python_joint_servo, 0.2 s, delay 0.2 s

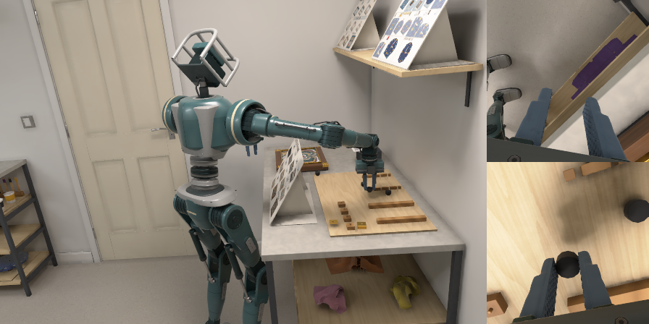R joints 64 72 -83 74 -93 71 -34, 439 -525 65, 0 0 -100, 59 -81 0, 23. L joints 78 41 -96 82 -97 75 -70, 519 235 82, 0 -1 -100, 93 -38 0, 34. Torso joints 466. Base. Camera -1002 -1231 770, 66 67 -33, 68 -72 -11
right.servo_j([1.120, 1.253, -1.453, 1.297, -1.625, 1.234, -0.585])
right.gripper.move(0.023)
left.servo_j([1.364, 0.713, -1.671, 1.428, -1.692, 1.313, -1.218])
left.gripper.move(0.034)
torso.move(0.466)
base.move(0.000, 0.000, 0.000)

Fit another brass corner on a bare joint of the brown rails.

right.servo_j([1.161, 1.282, -1.429, 1.336, -1.627, 1.302, -0.576])
right.gripper.move(0.014)
left.servo_j([1.350, 0.707, -1.653, 1.472, -1.718, 1.325, -0.741])
left.gripper.move(0.043)
